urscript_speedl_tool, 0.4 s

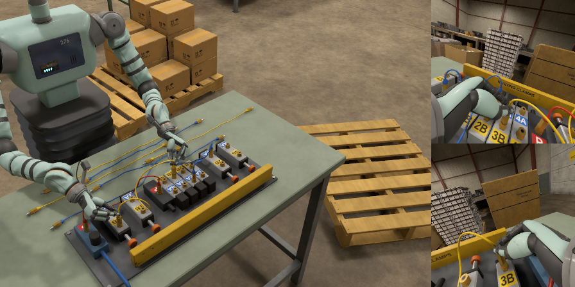R -279 928 809, 86 50 13, 15 -1 -99, 0, tips 16 35 105, 18 43 106, 5 37 54. L -121 923 1034, -13 51 -85, -99 0 15, 0, tips 13 -30 105, 14 -43 105, 6 -36 59. Base. Camera 1036, 1 63 78, 100 -2 0

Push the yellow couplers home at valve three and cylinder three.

speedl(in_tool([-0.002, -0.002, -0.001, 0.00, 0.00, -0.01]), a=5) # right
rq_move(255) # right
set_thumb([-0.003, -0.019, 0.011]) # right
set_index([-0.005, 0.019, 0.010]) # right
set_middle([0.000, -0.003, 0.008]) # right
speedl(in_tool([0.000, 0.001, 0.000, 0.00, 0.00, 0.00]), a=5) # left
rq_move(253) # left
set_thumb([0.000, 0.000, 0.000]) # left
set_index([0.000, 0.000, 0.000]) # left
set_middle([0.000, 0.000, 0.000]) # left
set_base([0.000, 0.000, 0.000])
